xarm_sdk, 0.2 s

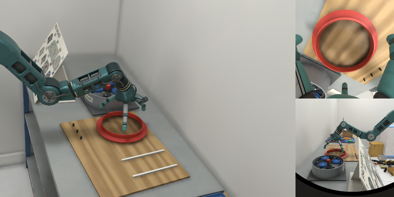R 615 -48 75, 1 0 -100, -98 -22 -1, 148, tips 0 -108 135, 94 54 137, -94 54 137. Base. Camera 75 -1301 945, 40 78 -49, 91 -39 13
arm.set_servo_cartesian([615.3, -48.1, 75.2, -179.6, 0.1, -77.3])
arm.set_gripper_position(850)
arm.move_thumb(0.0, -108.1, 135.1)
arm.move_index(94.2, 54.4, 137.5)
arm.move_middle(-94.3, 54.5, 137.4)
base.move(0.0, 0.0, 0.0)

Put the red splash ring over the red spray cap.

arm.set_servo_cartesian([615.0, -48.1, 65.4, -180.3, 0.0, -77.3])
arm.move_thumb(0.0, -108.0, 135.1)
arm.move_index(94.2, 54.3, 137.3)
arm.move_middle(-94.2, 54.3, 137.4)
base.move(0.1, 0.0, 0.0)
